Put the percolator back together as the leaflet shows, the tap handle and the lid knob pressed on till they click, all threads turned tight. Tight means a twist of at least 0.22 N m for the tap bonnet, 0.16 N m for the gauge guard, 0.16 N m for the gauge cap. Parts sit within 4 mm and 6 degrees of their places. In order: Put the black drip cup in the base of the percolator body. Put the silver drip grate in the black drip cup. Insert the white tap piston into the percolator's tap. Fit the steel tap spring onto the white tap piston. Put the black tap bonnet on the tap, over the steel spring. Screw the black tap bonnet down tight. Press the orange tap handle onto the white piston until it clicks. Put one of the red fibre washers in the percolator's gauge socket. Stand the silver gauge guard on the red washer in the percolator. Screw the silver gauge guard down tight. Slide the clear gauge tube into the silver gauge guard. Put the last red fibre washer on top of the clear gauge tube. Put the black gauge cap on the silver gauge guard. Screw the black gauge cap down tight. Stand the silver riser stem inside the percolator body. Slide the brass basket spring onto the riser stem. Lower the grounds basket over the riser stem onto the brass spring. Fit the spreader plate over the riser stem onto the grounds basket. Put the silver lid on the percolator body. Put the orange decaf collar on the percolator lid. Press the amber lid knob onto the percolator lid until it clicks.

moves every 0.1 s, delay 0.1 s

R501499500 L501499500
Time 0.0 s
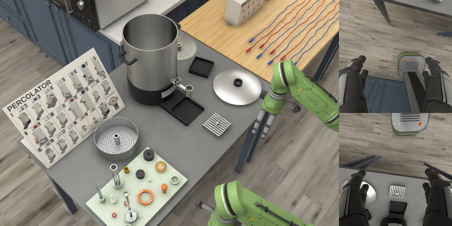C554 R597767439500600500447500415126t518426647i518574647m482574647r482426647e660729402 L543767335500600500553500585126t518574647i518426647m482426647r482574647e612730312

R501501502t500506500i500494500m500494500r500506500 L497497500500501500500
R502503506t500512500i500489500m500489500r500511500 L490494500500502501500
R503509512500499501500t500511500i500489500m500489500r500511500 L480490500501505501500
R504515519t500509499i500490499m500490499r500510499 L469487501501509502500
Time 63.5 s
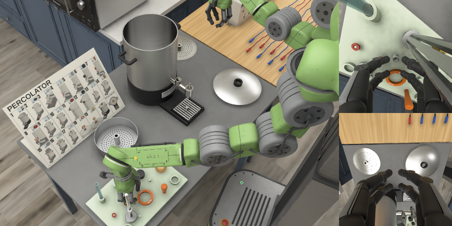C554 R559746555500600500574500433012t519486646i518514647m482514647r482486646e607702497 L471804383509600498521500598025t519520647i518480647m482480647r482520647e540719382

hold
hold
Lt500497500i500503500m500503500r500497500
Lt500494500i500505500m500505500r500495500
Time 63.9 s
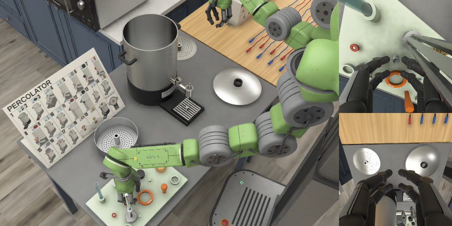C554 R559746555500600500574500433012t519486646i518514647m482514647r482486646e607702497 L471805383508600498521500598025t519520647i518480647m482480647r482520647e540720382

Li500505500m500505500r500495500
Lt500494500i500505500m500505500r500495500
Lt500494500i500505500m500505500r500495500
Lt500497500i500506500m500505500r500495500
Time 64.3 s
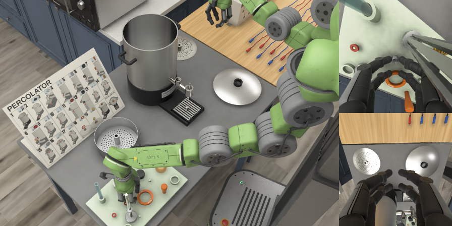C554 R559746555500600500574500433012t519486646i518514647m482514647r482486646e607702497 L471805383508600498521500598013t519514647i518485647m482486647r482514647e540720382

Lt500500499i500501499m500505500r500495500
Lm500505500r500495500
Lm500506500r500494500
Lt500498499i500503499m500502499r500498499
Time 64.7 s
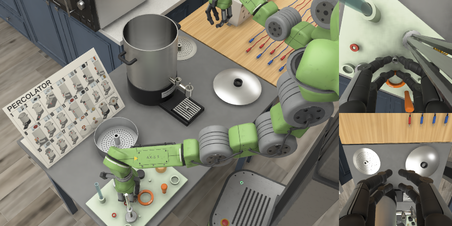C554 R559746555500600500574500433012t519486646i518514647m482514647r482486646e607702497 L471805383508600498521500598013t519514647i518485647m482492647r482508647e540720382

Lt500495498i500508497m500505497r500495497
Li500508498
hold
hold
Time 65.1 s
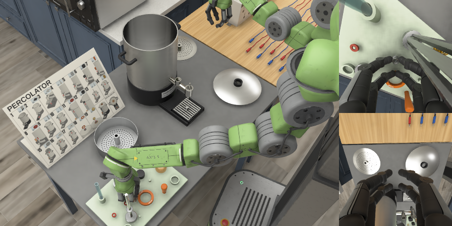C554 R559746555500600500574500433012t519486646i518514647m482514647r482486646e607702497 L471805383508600498521500598011t519513646i518486646m482494646r482506646e540720382

L501490500t500495498
L501480500m500505498r500495498
L500471501i500507497
L500467502t500494498i500509496m500506497r500494497
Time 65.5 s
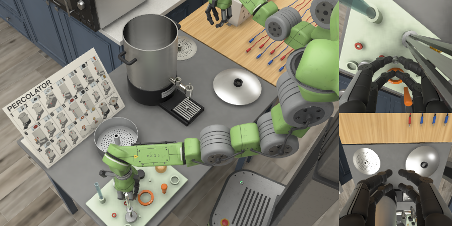C554 R559746555500600500574500433012t519486646i518514647m482514647r482486646e607702497 L471800383508600498521500598011t519513646i518486647m482494646r482506646e541719382

L499462506501503500500t500493498i500510496m500507497r500493497
L501460511501507499500t500492497i500511496m500509496r500491496
L508464521500511499500t500491496i500512495m500510495r500490495
L515469531500515499500t500490496i500513495m500511495r500489495e512495512
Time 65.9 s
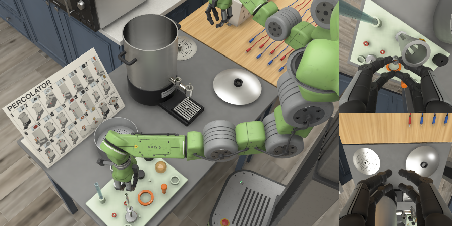C554 R559746555500600500574500433012t519486646i518514647m482514647r482486646e607702497 L471785386508600498527500596010t519513646i518487646m482494645r482506645e543714383

L524475539500517499500
L530479544500518499500
L534483546500518499500
L534486546500518499500
